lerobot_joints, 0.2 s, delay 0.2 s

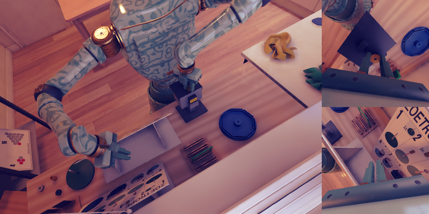R joints 88 72 -69 95 -106 98 -74, 516 -373 989, 17 38 -91, 91 -41 0, 8. L joints 126 6 -113 120 -100 73 -154, 346 -4 933, 6 0 -100, 87 49 6, 25. Torso joints 269. Base. Camera 777 -241 1609, -52 10 -85, 45 88 -17
{"right_j1.pos": 87.9, "right_j2.pos": 72.1, "right_j3.pos": -68.7, "right_j4.pos": 95.1, "right_j5.pos": -106.3, "right_j6.pos": 98.2, "right_j7.pos": -73.7, "right_grip.pos": 7, "left_j1.pos": 126.3, "left_j2.pos": 6.5, "left_j3.pos": -113.0, "left_j4.pos": 120.5, "left_j5.pos": -100.0, "left_j6.pos": 73.2, "left_j7.pos": -154.1, "left_grip.pos": 23, "t1.pos": 269.1, "forward.pos": 0.0, "left.pos": 0.0, "turn_left.pos": 0.0}

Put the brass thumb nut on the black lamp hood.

{"right_j1.pos": 88.0, "right_j2.pos": 72.2, "right_j3.pos": -68.6, "right_j4.pos": 95.1, "right_j5.pos": -106.3, "right_j6.pos": 98.2, "right_j7.pos": -73.6, "right_grip.pos": 8, "left_j1.pos": 125.9, "left_j2.pos": 6.4, "left_j3.pos": -113.4, "left_j4.pos": 120.7, "left_j5.pos": -100.6, "left_j6.pos": 72.9, "left_j7.pos": -153.5, "left_grip.pos": 44, "t1.pos": 268.9, "forward.pos": 0.1, "left.pos": 0.0, "turn_left.pos": 0.0}
